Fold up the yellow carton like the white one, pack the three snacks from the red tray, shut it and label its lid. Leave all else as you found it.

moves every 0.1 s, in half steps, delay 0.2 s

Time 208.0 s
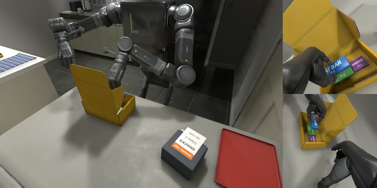C538 R411590420500600500541500409071t515488623i515606624m507544574r490540566l478539560e380565512 L463605388495599490544511589019t515477624i515431625m507455562r490457556l478458551e548593398

hold
hold
hold
hold
L506498500
L508498500
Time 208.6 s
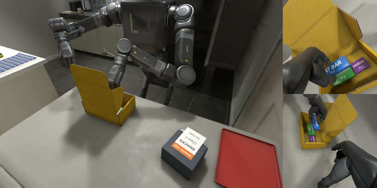C538 R411590420500600500541500409071t515488623i515606624m507544574r490540566l478539560e380565512 L463606386495599490544511589019t515477624i515431625m507455562r490457556l478458551e548593398

hold
hold
hold
L498516494504500496500
L497536490510500495500
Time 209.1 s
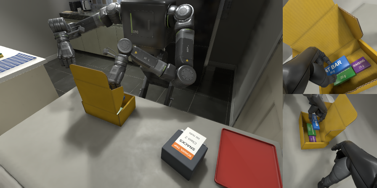C538 R411590420500600500541500409071t515488623i515606624m507544574r490540566l478539560e380565512 L464606386495599490544511589019t515477624i515431625m507455562r490457556l478458551e548593398

L497552490512500495500
L498560492510500497500e509512509
L500554496506500496500
L504544498504500498500
L504532500
